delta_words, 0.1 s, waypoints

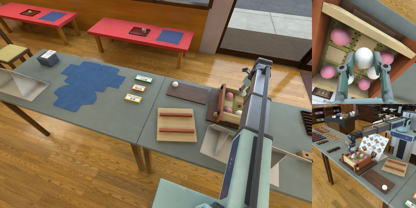R 587 760 678, 0 100 0, 98 0 18, 40. Base. Camera 886, 0 79 61, 100 0 0

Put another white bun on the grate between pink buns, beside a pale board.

R right 4 down 1 near 1 tipaway 0 close 1 B500501500
